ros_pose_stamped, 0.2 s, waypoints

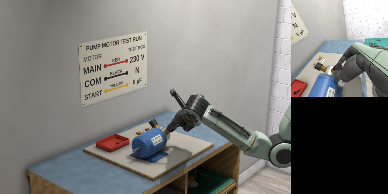R 625 16 121, 70 -14 -70, -25 -97 -6, 12, tips 20 34 148, 21 77 150, 8 54 76, -14 51 68. Base. Camera 38 1484 751, 42 -86 -30, -90 -44 0
pose: {position: {x: 0.6246, y: 0.0165, z: 0.1212}, orientation: {x: 0.913, y: -0.128, z: 0.387, w: 0.023}}
gripper: {position: 0.0120}
thumb: {thumb_x: 0.0202, thumb_y: 0.0345, thumb_z: 0.1482}
index: {index_x: 0.0206, index_y: 0.0766, index_z: 0.1497}
middle: {middle_x: 0.0085, middle_y: 0.0545, middle_z: 0.0759}
ring: {ring_x: -0.0142, ring_y: 0.0514, ring_z: 0.0676}
base: {forward: 0.0000, left: 0.0000, turn_left: 0.000}

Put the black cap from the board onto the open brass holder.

pose: {position: {x: 0.6256, y: 0.0167, z: 0.1201}, orientation: {x: 0.914, y: -0.127, z: 0.384, w: 0.021}}
gripper: {position: 0.0000}
thumb: {thumb_x: 0.0218, thumb_y: 0.0455, thumb_z: 0.1452}
index: {index_x: 0.0219, index_y: 0.0664, index_z: 0.1470}
middle: {middle_x: 0.0084, middle_y: 0.0541, middle_z: 0.0762}
ring: {ring_x: -0.0143, ring_y: 0.0514, ring_z: 0.0676}
base: {forward: 0.0001, left: 0.0000, turn_left: 0.000}
